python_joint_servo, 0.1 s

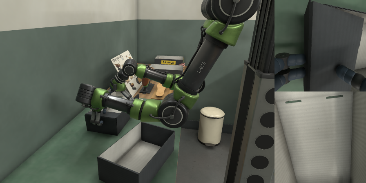R joints -11 5 104 -10 -70 -165, 548 -150 71, 2 0 -100, -100 8 -2, 126, tips 0 -105 125, 12 103 129, -12 101 129. L joints -4 16 83 62 -92 94, 567 39 75, 6 -38 -92, -9 -93 37, 42, tips 0 31 124, 12 -28 130, -12 -28 130. Torso joints 643. Base. Camera 186 905 552, 22 -92 -34, -97 -23 0
right.servo_j([-0.188, 0.085, 1.818, -0.182, -1.214, -2.875])
right.gripper.move(0.126)
right.move_thumb(0.000, -0.105, 0.125)
right.move_index(0.012, 0.103, 0.129)
right.move_middle(-0.012, 0.101, 0.129)
left.servo_j([-0.069, 0.283, 1.448, 1.078, -1.598, 1.640])
left.gripper.move(0.042)
left.move_thumb(0.000, 0.031, 0.124)
left.move_index(0.012, -0.028, 0.130)
left.move_middle(-0.012, -0.028, 0.130)
torso.move(0.643)
base.move(0.000, 0.000, 0.000)

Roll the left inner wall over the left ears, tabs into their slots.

right.servo_j([-0.186, 0.103, 1.797, -0.176, -1.228, -2.879])
right.move_thumb(0.000, -0.103, 0.127)
right.move_index(0.012, 0.102, 0.128)
right.move_middle(-0.012, 0.103, 0.129)
left.servo_j([-0.072, 0.284, 1.347, 0.997, -1.558, 1.571])
left.gripper.move(0.027)
left.move_thumb(0.000, 0.026, 0.128)
left.move_index(0.012, -0.026, 0.130)
left.move_middle(-0.012, -0.026, 0.130)
torso.move(0.640)
base.move(0.000, 0.000, -0.001)
